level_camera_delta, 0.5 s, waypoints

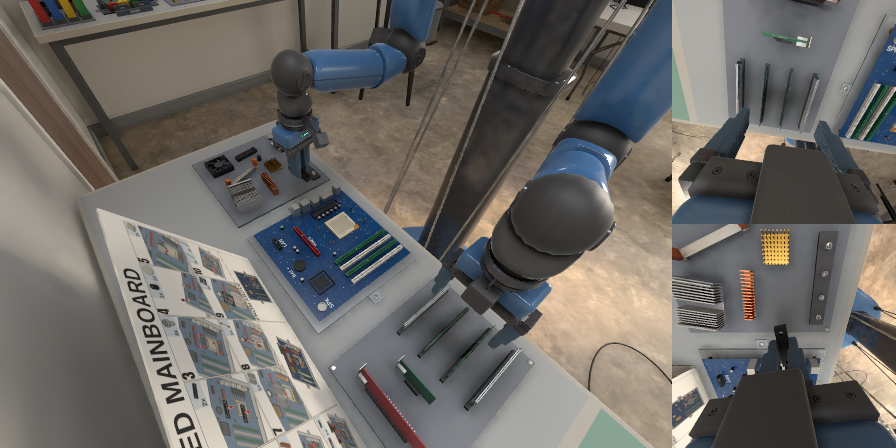R -73 481 545, -1 100 0, 65 0 76, 15. L 211 429 179, 0 100 0, -62 0 78, 94. Base. Camera 556, 2 78 62, 100 -3 0

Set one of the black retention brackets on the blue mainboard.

R548500386500516500493 L500500500 B500500500
